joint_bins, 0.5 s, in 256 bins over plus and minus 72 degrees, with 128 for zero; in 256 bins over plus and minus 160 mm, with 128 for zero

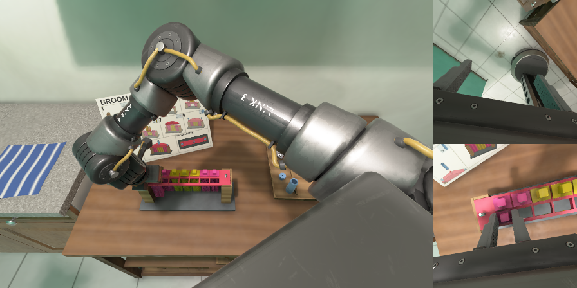R joints 97 -13 -127 91 -69 -12 45, 524 -30 171, 36 -22 -91, -51 -86 0, 24. L joints -23 128 23 114 -69 29 134, 420 473 428, 0 0 -100, 0 -100 0, 110. Torso joints 865. Base. Head -30 50. Camera 117 -38 757, 56 -32 -77, -50 -87 0

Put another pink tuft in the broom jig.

135 147 129 152 127 121 130 72 128 128 128 128 128 128 128 255 128 128 128 128 128 128
